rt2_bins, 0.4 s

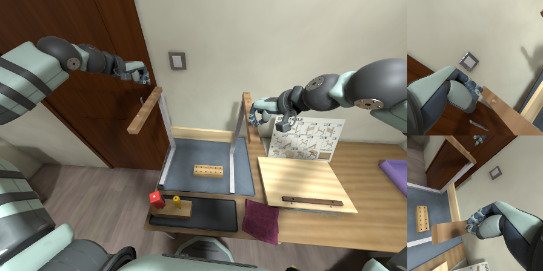R 483 -132 514, 11 2 -99, 78 62 10, 0, tips 13 34 104, 20 46 105, 5 44 105, -8 35 49. L 639 284 555, 29 -19 -94, -90 27 -34, 0, tips 18 -37 67, 14 -40 105, 5 -36 62, -8 -34 55. Base. Head 6 48. Camera 133 8 822, 67 6 -74, 10 -100 0

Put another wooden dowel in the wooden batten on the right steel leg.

0 128 128 129 128 128 128 246 128 124 129 128 131 129 128 131 129 128 128 128 128 128 128 128 128 128 255 128 128 128 128 128 128 128 128 128 128 128 128 128 128 128 128 128
